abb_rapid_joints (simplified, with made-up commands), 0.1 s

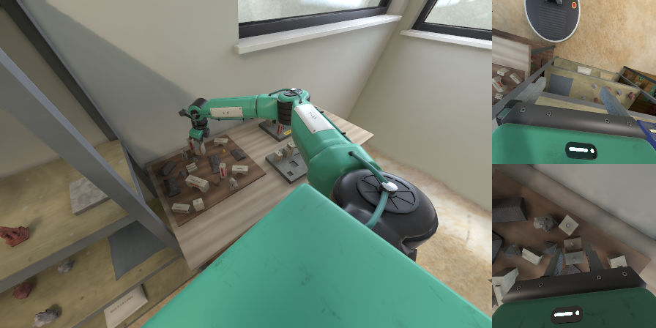R joints 81 41 -94 73 -93 65 -1, 744 -287 924, 20 13 -97, 56 -83 0, 44. L joints 128 70 -91 140 125 -102 73, 316 280 1222, 0 0 -100, 0 100 0, 110. Torso joints 690. Base. Head -41 48. Camera 114 -51 1479, 50 -44 -75, -66 -75 0
T_ROB_R: MoveAbsJ [81.4,40.6,-94.2,72.9,-93.3,64.6,-1.0], v10, fine, tool0;
T_ROB_R: g_MoveTo 44.1;
T_ROB_L: MoveAbsJ [128.1,70.1,-91.4,139.8,125.2,-101.6,73.4], v10, fine, tool0;
T_ROB_L: g_MoveTo 110.0;
Set_torso [690.4];
Set_base [0.0,0.0,0.0];
Set_head [-41.2,48.1];

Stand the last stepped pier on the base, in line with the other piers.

T_ROB_R: MoveAbsJ [80.2,40.3,-94.4,72.4,-93.9,63.3,-1.1], v150, fine, tool0;
T_ROB_L: MoveAbsJ [128.1,70.1,-91.4,139.9,125.2,-101.7,73.4], v10, fine, tool0;
